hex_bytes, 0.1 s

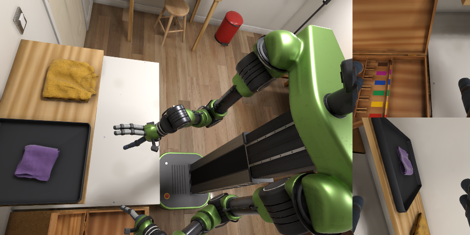R -10 791 245, -95 21 -24, -25 -96 15, 126, tips 0 -75 145, 12 74 146, -12 74 146. L 20 921 -70, -64 77 -4, 2 7 100, 126, tips 0 75 146, 12 -74 147, -12 -74 147. Base. Camera 2041, 23 89 40, 97 -25 0

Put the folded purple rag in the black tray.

done
